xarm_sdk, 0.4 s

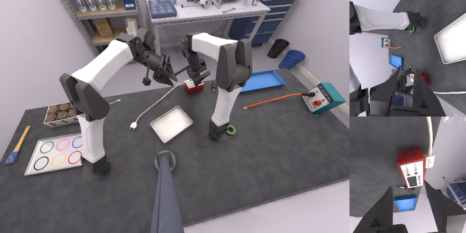R 396 -284 105, 5 -42 -90, 100 8 2, 75. L 290 -126 238, -34 -78 -52, 21 48 -85, 33. Camera -97 -19 628, 47 -14 -87, -28 -96 0
right.set_servo_cartesian([395.6, -284.4, 104.7, 178.7, 25.2, 94.3])
right.set_gripper_position(850)
left.set_servo_cartesian([289.8, -125.9, 238.3, -121.5, 0.1, 156.1])
left.set_gripper_position(374)

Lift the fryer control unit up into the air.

right.set_servo_cartesian([414.4, -296.5, 72.1, 180.5, 24.0, 95.6])
left.set_servo_cartesian([289.5, -125.7, 238.3, -121.5, 0.1, 156.1])
